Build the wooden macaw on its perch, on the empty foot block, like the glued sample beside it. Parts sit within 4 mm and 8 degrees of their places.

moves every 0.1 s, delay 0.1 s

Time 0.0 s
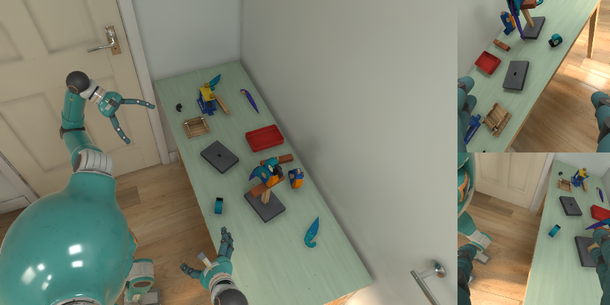C553 R482737343469558575578471555126t500425646i512574647m488574647e476753249 L418736459573566483446540426126t500575645i512426647m488426647e346764473

hold
R500497500 L500497500e505500503
R499490500e499490500 L499491500e513497507
R499482500500500499500e497481500 L499483500500500499500e518491509
R499475500e496475500 L499477500e520485511
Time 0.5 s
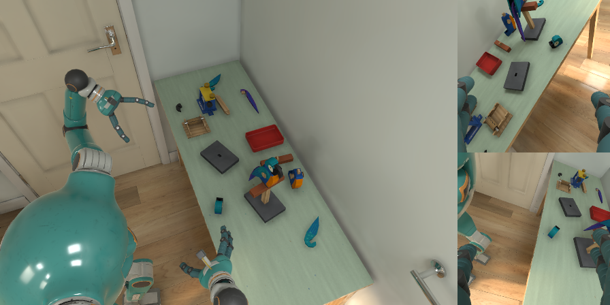C553 R482733343470558575578470555126t500425646i512574647m488574647e476751249 L418733459573566483446540426126t500575645i512426647m488426647e349764475

R499471500500500499500e497471501 L499472500e520478512
R499473500e496473501 L499474500500500500500e517478510
R500476500e494475500 L499477500500500499500e514480507
R500480500e493478500 L500480499e511483504
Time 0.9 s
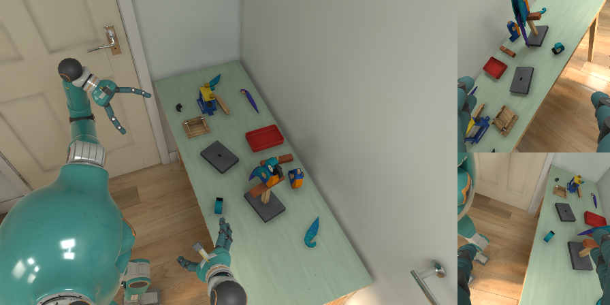C553 R481721343470559575578469554126t500425646i512574647m488574647e475739250 L418721459574565482446541426126t500575645i512426647m488426647e357755480

R500481500e492478501 L500480500e508481503
R500481500e491478501 L500480500e504480502
R501485500e489480501 L500483500500499501500e500481500
R502493500500500501500e487485501 L501490500e498487497
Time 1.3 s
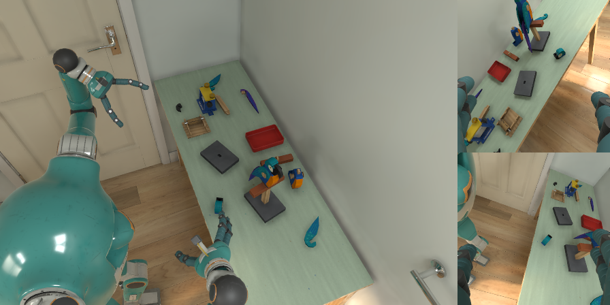C553 R481712343470558576578469555126t500425646i512574647m488574647e471729250 L418712458574565482447541426126t500575645i512426647m488426647e361747481

R502501500500500502500e491495501 L502498500500500502500e498494497
R502504500 L502502500
hold
hold
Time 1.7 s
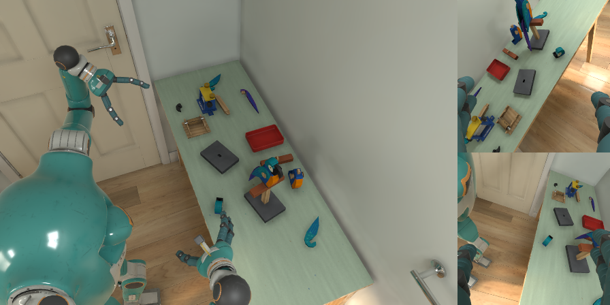C553 R482712343469558575579471555126t500425646i512574647m488574647e468726251 L418711458572567482446539426126t500575645i512426647m488426647e360743480

hold
R499499500
hold
hold
hold
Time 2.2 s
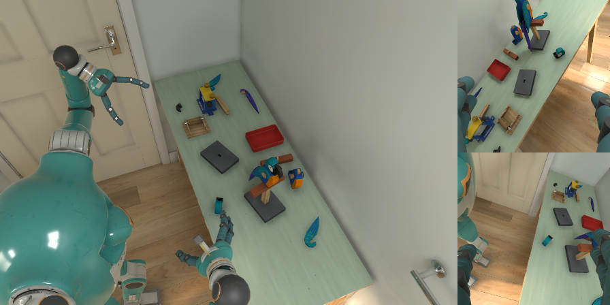C553 R482712343469558576579471555126t500425646i512574647m488574647e468726251 L418711458573566482446540426126t500575645i512426647m488426647e360743480

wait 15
B501502499
B502506497
B504510495
B505514492
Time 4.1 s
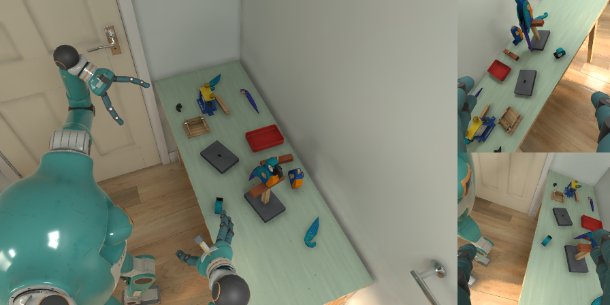C553 R482712343470558576579470554126t500425646i512574647m488574647e468726252 L419711460573566482446540426126t500575645i512426647m488426647e362743483

B507518490
B508522489
B509525487
B510527485
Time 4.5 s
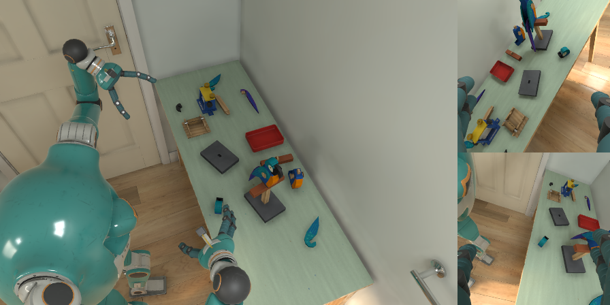C553 R484712348472558577580470552126t500425646i512574647m488574647e467726257 L424711466572566480444540428126t500575645i512426647m488426647e367743490

L500500501 B512530484
B513533483
B513534482
B513535481
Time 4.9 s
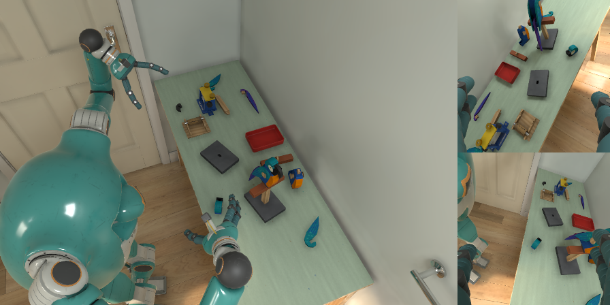C553 R487712357476558578583470548126t500425646i512574647m488574647e466726267 L433711478571566477440540431126t500575645i512426647m488426647e377743504

B514537480
B515537480
B515537480
L501500500 B514537480
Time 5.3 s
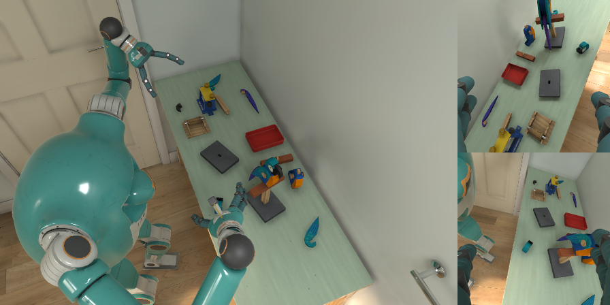C553 R492712367480558579585470543126t500425646i512574647m488574647e465726278 L445711491570566472436540434126t500575645i512426647m488426647e391743521

B513536480
B513535481
B513533483
B512531484
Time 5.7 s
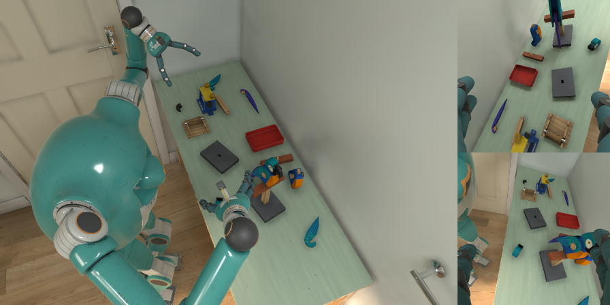C553 R497712377485558580588470538126t500425646i512574647m488574647e465726290 L458711504568566468432540438126t500575645i512426647m488426647e406743537

B511528485
B510525486
B508522488
B507519490
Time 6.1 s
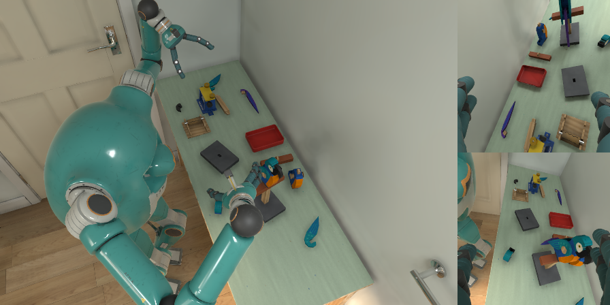C553 R502712385489558581590471533126t500425646i512574647m488574647e466726299 L469711513566566465429540442126t500575645i512426647m488426647e419743549

B506516492
B504512494
B502507496
hold
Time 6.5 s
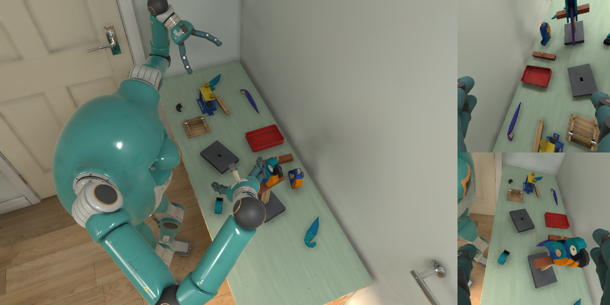C553 R505712390491558581590471531126t500425646i512574647m488574647e466725305 L475711518565566463428540443126t500575645i512426647m488426647e426743555

hold
hold
hold
hold
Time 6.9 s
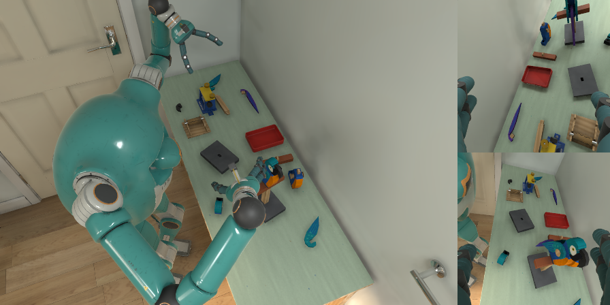C553 R505712389491558581590470531126t500425646i512574647m488574647e466725305 L476711518565566463428540444126t500575645i512426647m488426647e426743555

Rt500506500i500494500m500494500 L504515504504501503500t500493500i500507500m500507500e486504497
Rt500512500i500488500m500488500 L509530508508502507500t500488500i500512500m500512500e470505496
Rt500511500i500489500m500489500 L512543511512503511500t500489500i500511500m500511500e458498497
Rt500509499i500490499m500490499 L515552513515504513500t500491500i500511500m500511500e453485499
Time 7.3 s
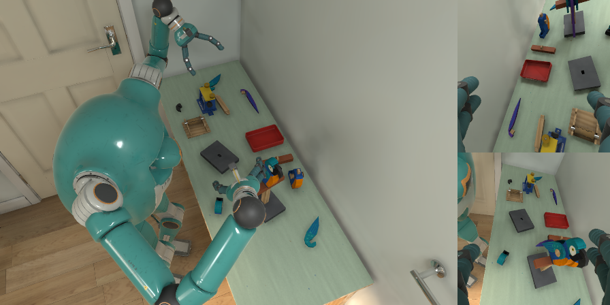C553 R505712390491558581590470531118t500432646i512567647m488567647e466725305 L478717520561571466425539447118t500568646i512433647m488433647e420744555

Rt500507500i500489500m500489500 L516555514517503514500t500493500i500511500m500511500e455468504
Rt500506500i500489500m500489500 L515556514518502515500t500494500i500511500m500511500e473459508
Rt500506500i500488500m500488500e500501499 L515557513518501516500t500494500i500511500m500511500e498467511
Rt500507500i500489497m500489497 L516556514517500516500t500494500i500511497m500511497e517473513
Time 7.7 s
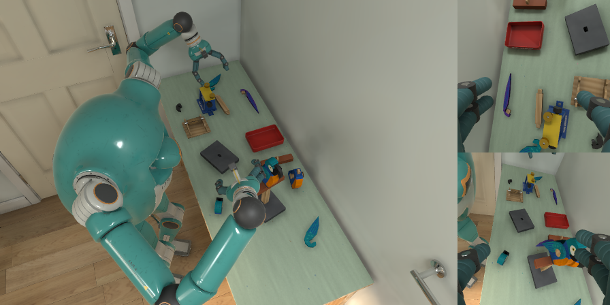C553 R505712390491558581591471531094t500442646i512553647m488553647e466726305 L484741526542589483415533460094t500558646i512447647m488447647e403733556

Rt500507499i500489492m500489492e501502499 L516557515516498517500t500493500i500511493m500511493e528476513
Rt500508500i500487486m500487486 L516556515515496516500t500492500i500513487m500513487
Rt500509497i500495493m500495493 L516555515513496515500t500491497i500512487m500512487
Rt500509493i500496493m500496493 L514556516511495515500t500491493i500504493m500504493
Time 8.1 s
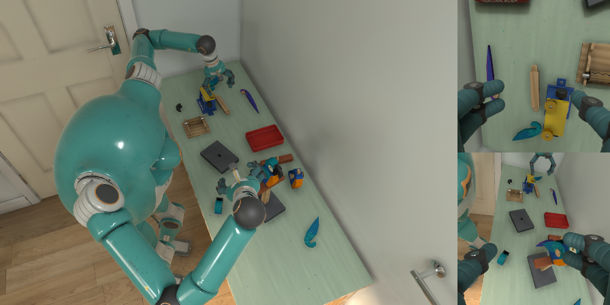C553 R505711390491558581590470531069t500451645i512537639m488537639e467725305 L490767533518598506409519464070t500550646i512463640m488463640e414722562

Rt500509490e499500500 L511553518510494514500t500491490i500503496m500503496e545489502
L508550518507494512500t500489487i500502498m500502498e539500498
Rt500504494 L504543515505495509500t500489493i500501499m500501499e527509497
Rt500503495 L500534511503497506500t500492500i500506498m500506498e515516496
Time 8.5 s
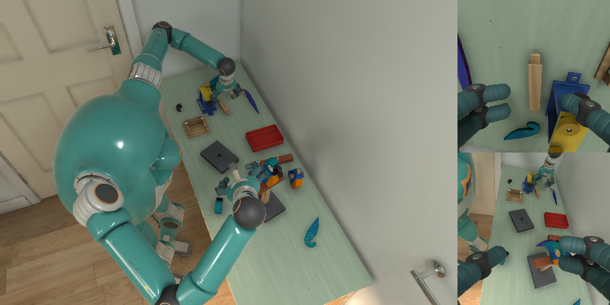C553 R505711390491558581590470531053t500462636i512533632m488533632e466725305 L495790541495598521409504458050t500536636i512470631m488470631e434717563

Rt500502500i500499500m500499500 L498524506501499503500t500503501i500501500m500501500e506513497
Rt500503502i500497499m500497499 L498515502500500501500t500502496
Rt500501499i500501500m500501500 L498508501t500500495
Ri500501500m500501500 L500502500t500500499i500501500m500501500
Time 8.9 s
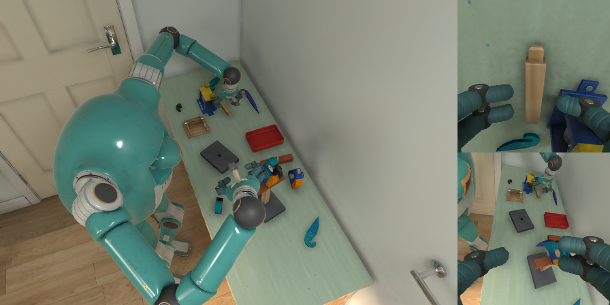C553 R505712390491558581590470531049t500466634i512532632m488532632e466725305 L495802544488597523410500456044t500533632i512472630m488472631e438722562

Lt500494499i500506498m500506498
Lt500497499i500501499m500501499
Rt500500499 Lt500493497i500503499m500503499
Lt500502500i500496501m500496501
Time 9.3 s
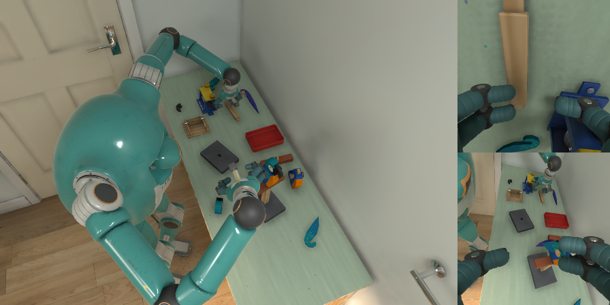C553 R505712390491558581590471531049t500466632i512533632m488533632e466725305 L495802544488597523410500456037t500528630i512475630m488475630e438722562

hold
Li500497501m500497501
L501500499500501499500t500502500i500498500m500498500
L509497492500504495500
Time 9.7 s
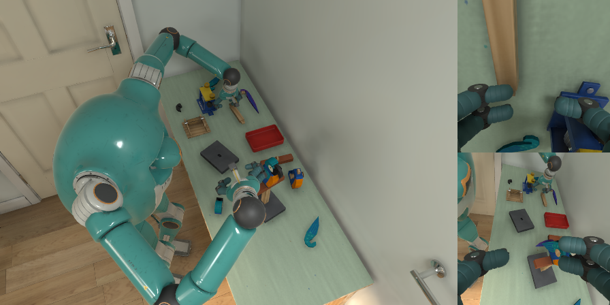C553 R505712390491558581590470531049t500466631i512533632m488533632e466725305 L495802544488597523410500456041t500530629i512472630m488472630e438722562

L518493483500507491500t500501500i500499500m500499500
L527491477
L532492475500500500500
L529497481500495505500
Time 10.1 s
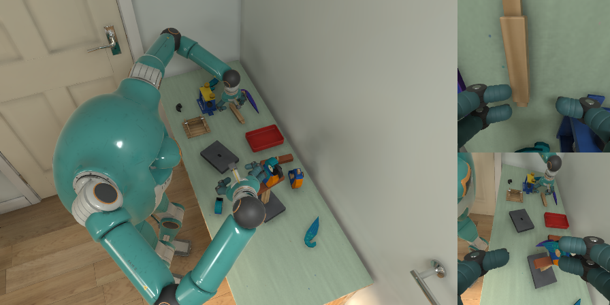C553 R505712390491558581590470531049t500466631i512533632m488533632e466725305 L502800537498597524408508462043t500531629i512471630m488471630e441724561

L520503488500493507500
L510507494500495505500
L502509499
L499507501
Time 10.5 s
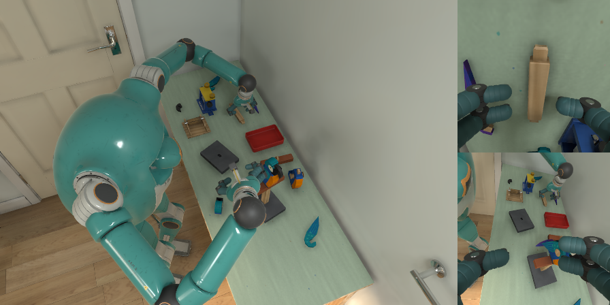C553 R505712390491558581590471531049t500466631i512533632m488533632e466725305 L511800531489597523410500456043t500531629i512471630m488471630e454732555

L499503501
hold
hold
hold
L499507498
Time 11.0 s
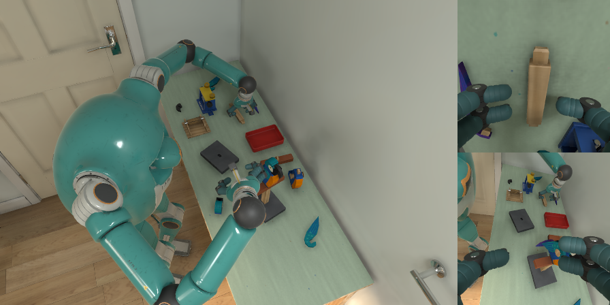C553 R505712390491558581590470531049t500466631i512533632m488533632e466725305 L511802531489597523410500456043t500531629i512471630m488471630e454733555

L499514496499501500500t500495500i500504500m500504500e499512496
L499517497t500494500i500505500m500505500
L499515498500501500500
L499511499t500497500i500505500m500505500
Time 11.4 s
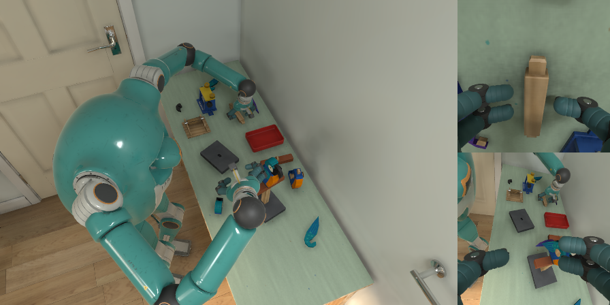C553 R505712390491558581590471531049t500466631i512533632m488533632e466725305 L511807530489597523410500456037t500527629i512473630m488473630e453736554

L499507501t500498500i500505500m500505500
Lt500498500i500505500m500505500
Lt500497500i500505500m500505500
L500500500t500497500i500505500m500505500
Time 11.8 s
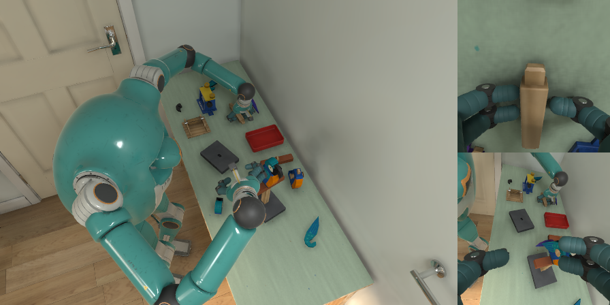C553 R505712390491558581590470531049t500466631i512533632m488533632e466725305 L510810530489597523410500457028t500524629i512479630m488479630e453738553

Lt500496500i500505500m500505500
Lt500496500i500505500m500505500
Lt500500499i500500501m500501500
Lt500496497i500503498m500504498
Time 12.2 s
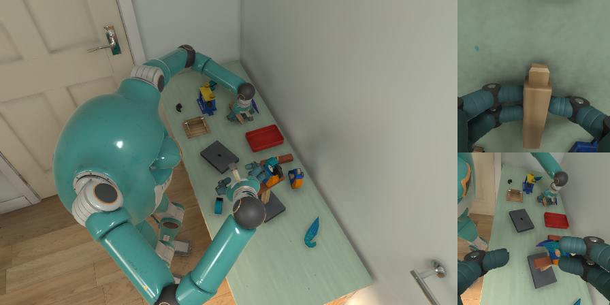C553 R505712390491558581590470531049t500466631i512533632m488533632e466725305 L510810530489597523410500457021t500521630i512484631m488483631e453738553

Lt500490494i500508495m500508495
L500499500t500486493i500511494m500511494
L500494500t500488494i500510495m500510495
L500487499500499500500t500486493i500511495m500511495
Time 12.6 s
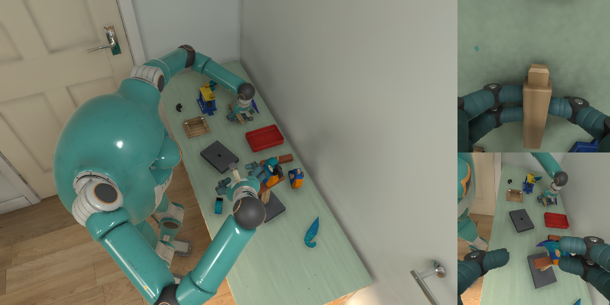C553 R505712390491558581590471531049t500466631i512533632m488533632e466725305 L510810530489597523410500457019t500520629i512484630m488484630e453738553

L499483496499492500500
L498482493497483500500
L495485490496477500500t500487493
L493488488497474500500e502496501
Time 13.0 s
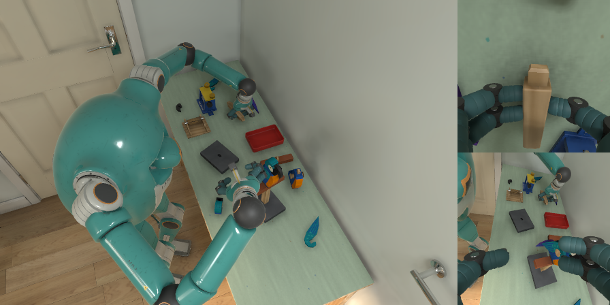C553 R505712390491558581590470531049t500466631i512533632m488533632e466725305 L510804528486597519416499446018t500520629i512484630m488484630e454735554

L493489487498473502500e504494501
L494489488499473503500e507490501
L495491489500473503500e507490501
L494493489501473504500e508489501
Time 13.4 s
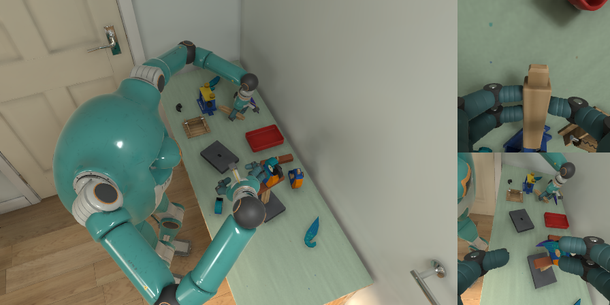C553 R505711390491558581590470531049t500466631i512533632m488533632e466725305 L507798523478597509444495417018t500520629i512484630m488484630e455733555

L495492489502473505500e508491500
L495491490502473506500e508489500
L495493490503473506500e508493499
L495494490505474507500e509493498
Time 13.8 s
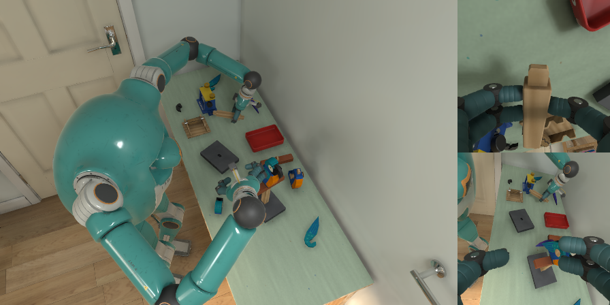C553 R505712390491558581590470531049t500466631i512533632m488533632e466725305 L504795518468595500482494402018t500520629i512484630m488484630e458728555

L496494490506474508500e509492498
L497493490506474507500
L495495490507475508500e507497498
L496494491507475509500e509493498
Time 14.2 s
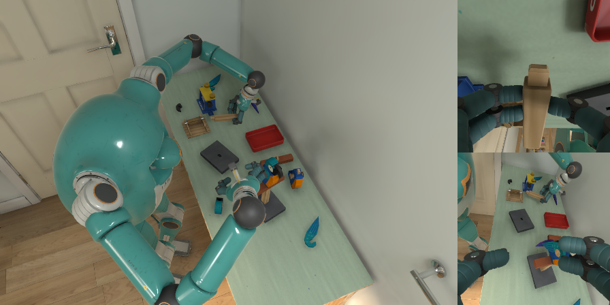C553 R505712390491558581590470531049t500466631i512533632m488533632e466725305 L502792513458591493522503403018t500520629i512484630m488484630e462726554

L496493491508475509500
L496494491509476509500
L496495490510477510500e508499496
L497495490510477510500e509494497
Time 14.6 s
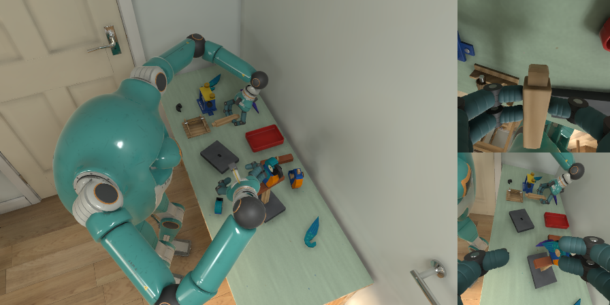C553 R505712390491558581590470531049t500466631i512533632m488533632e466725305 L500789509449585487554520419018t500520629i512484630m488484630e465724553

L497495491511477510500e507496497
L496496491511477511500
L497495491512477511500
L496496491512478511500
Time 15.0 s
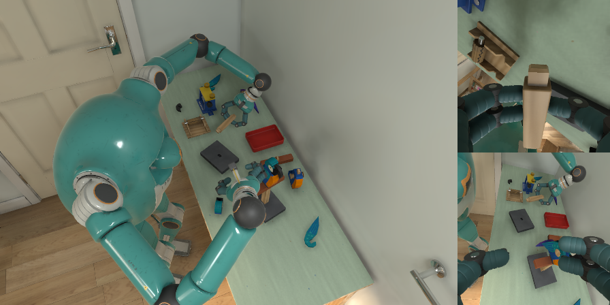C553 R505711390491558581590470531049t500466631i512533632m488533632e466725305 L498786504441579482573542446018t500520629i512484630m488484630e468723551

L497495491512479511500
L497496491513479512500
L496496491514479512500
L496496491514480512500
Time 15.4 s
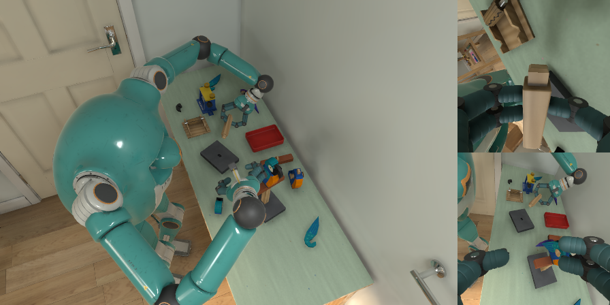C553 R505712390491558581590471531049t500466631i512533632m488533632e466725305 L496784500434571476575563482018t500520629i512484630m488484630e471725550

L497496491513480512500
L497496491514480513500
L497496491514480513500
L497496491514481513500
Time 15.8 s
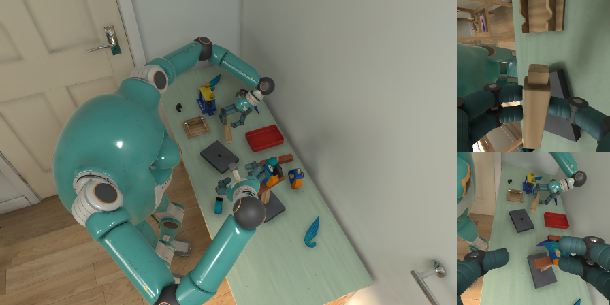C553 R505712390491558581590470531049t500466631i512533632m488533632e466725305 L494782496428563469559578523018t500520629i512484630m488484630e472725549

L497496491515481514500
L497496491515482514500
L496496490514482515500
L496496490515482515500
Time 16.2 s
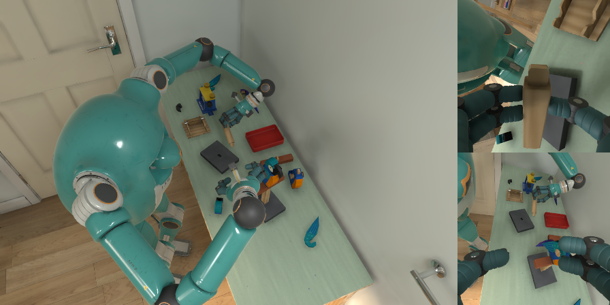C553 R505712390491558581590470531049t500466631i512533632m488533632e466725305 L493780492426556463535579550018t500520629i512484630m488484630e473725548

L497497490515483515500
L497497490515483515500
L496497490515483516500
L496496490514483516500
